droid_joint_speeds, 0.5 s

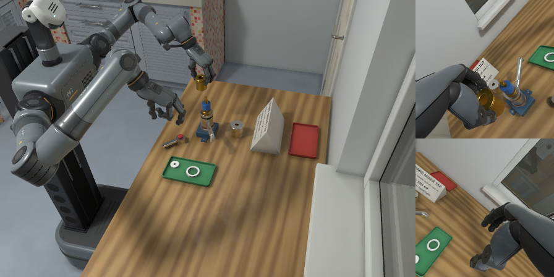R joints 80 74 -39 109 -100 95 -130, 507 -143 355, 0 0 -100, 100 0 0, 64, tips 17 6 124, 27 86 125, 6 86 125, -13 40 67. L joints 36 95 -23 134 82 -63 36, 516 237 234, 0 0 -100, -94 35 0, 37, tips 17 -20 123, 26 -74 125, 6 -72 124, -14 -43 56. Torso joints 592. Base. Camera 852 -929 1077, -19 69 -70, 97 23 -4

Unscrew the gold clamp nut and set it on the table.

[0.01, -0.01, 0.00, 0.00, 0.00, 0.01, 0.01, 0.33, 0.000, 0.000, 0.000, 0.000, 0.000, 0.000, 0.000, 0.000, 0.000, 0.000, 0.000, 0.000, -0.57, 0.19, 0.07, -0.35, 1.10, 0.43, -2.16, 0.77, 0.000, 0.000, 0.000, 0.000, 0.000, 0.000, 0.000, 0.000, 0.000, 0.000, 0.000, 0.000, 0.001, 0.000, 0.000, 0.000]
